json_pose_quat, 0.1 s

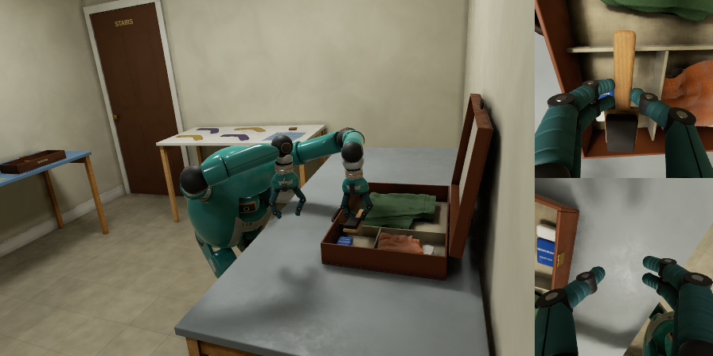R 487 -93 965, 0 -1 -100, -62 -78 0, 46, tips 0 -32 146, 12 31 147, -12 31 146. L 610 122 911, 4 3 -100, 91 41 5, 17, tips 0 16 146, 12 -18 146, -12 -18 146. Base. Camera 1458 -863 1506, -77 55 -31, 61 79 -10
{"right": {"position": [0.487, -0.093, 0.965], "rotation": [0.003, 0.944, -0.331, 0.002], "gripper": 0.046, "thumb": [0.000, -0.032, 0.146], "index": [0.012, 0.031, 0.147], "middle": [-0.012, 0.031, 0.146]}, "left": {"position": [0.610, 0.122, 0.911], "rotation": [0.008, 0.544, 0.839, 0.023], "gripper": 0.017, "thumb": [0.000, 0.016, 0.146], "index": [0.012, -0.018, 0.146], "middle": [-0.012, -0.018, 0.146]}, "base": [0.000, 0.000, 0.000]}

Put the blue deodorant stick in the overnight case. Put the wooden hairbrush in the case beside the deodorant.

{"right": {"position": [0.478, -0.100, 0.968], "rotation": [0.003, 0.924, -0.381, 0.002], "middle": [-0.012, 0.031, 0.147]}, "left": {"position": [0.635, 0.103, 0.909], "rotation": [0.015, 0.528, 0.849, 0.030], "gripper": 0.002, "thumb": [0.000, 0.000, 0.139], "index": [0.012, -0.006, 0.142], "middle": [-0.012, -0.004, 0.141]}}
